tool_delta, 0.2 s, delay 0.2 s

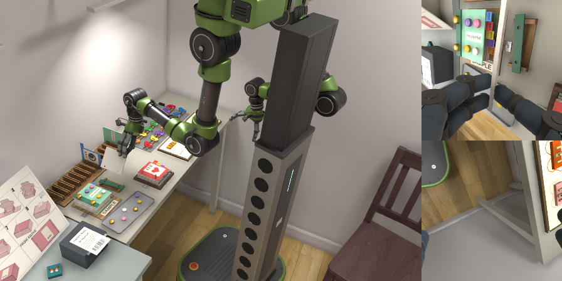R 241 1050 1548, -32 91 26, -71 -41 57, 126, tips 0 -75 146, 12 74 147, -12 74 147. L -276 1028 1271, -28 74 -61, 32 67 67, 0, tips 0 9 145, 12 -7 146, -12 -7 146. Base. Camera 1179, 5 59 81, 100 -8 0

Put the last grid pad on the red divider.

R500500500500500500500i500500500m500500500 L443556480541500500500t500493496i500506497m500506497 B500500500
